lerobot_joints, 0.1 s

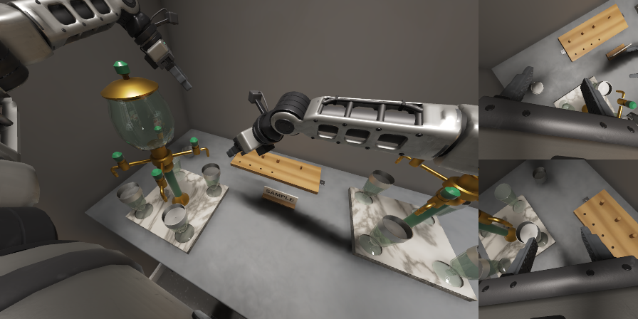R joints 95 3 -98 87 78 -45 26, 456 185 214, 27 59 -76, 91 -42 0, 73. L joints 124 61 -118 62 125 -79 -46, 545 429 343, 36 -35 -86, -69 -72 0, 80. Torso joints 483. Base. Head 25 43. Camera 115 34 511, 66 31 -68, 42 -91 0
{"right_j1.pos": 94.6, "right_j2.pos": 3.0, "right_j3.pos": -97.6, "right_j4.pos": 87.3, "right_j5.pos": 78.1, "right_j6.pos": -45.3, "right_j7.pos": 26.2, "right_grip.pos": 66, "left_j1.pos": 124.5, "left_j2.pos": 61.0, "left_j3.pos": -118.2, "left_j4.pos": 61.9, "left_j5.pos": 124.9, "left_j6.pos": -78.6, "left_j7.pos": -46.3, "left_grip.pos": 72, "t1.pos": 482.5, "forward.pos": 0.0, "left.pos": 0.0, "turn_left.pos": 0.0, "pan.pos": 24.9, "tilt.pos": 42.9}

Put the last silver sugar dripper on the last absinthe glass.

{"right_j1.pos": 94.6, "right_j2.pos": 3.1, "right_j3.pos": -97.6, "right_j4.pos": 87.4, "right_j5.pos": 78.1, "right_j6.pos": -45.3, "right_j7.pos": 26.2, "right_grip.pos": 66, "left_j1.pos": 120.4, "left_j2.pos": 67.3, "left_j3.pos": -118.3, "left_j4.pos": 68.7, "left_j5.pos": 121.9, "left_j6.pos": -69.7, "left_j7.pos": -43.0, "left_grip.pos": 72, "t1.pos": 482.5, "forward.pos": 0.0, "left.pos": 0.0, "turn_left.pos": 0.0, "pan.pos": 24.9, "tilt.pos": 42.9}
